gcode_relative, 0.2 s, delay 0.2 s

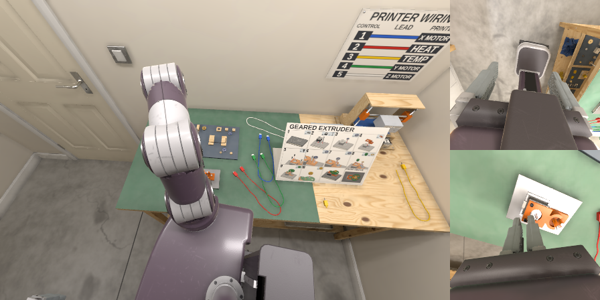R 154 -384 938, 1 0 -100, -78 -62 -1, 12. L 388 145 1072, 0 0 -100, 0 -100 0, 94. Base. Head -79 58. Camera -46 -69 1710, 10 -52 -85, -98 -18 0

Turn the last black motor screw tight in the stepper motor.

T1 G91 G1 X0.5 Y0.4 Z0.2 A-0.2 B0.0 C23.3 S12.2
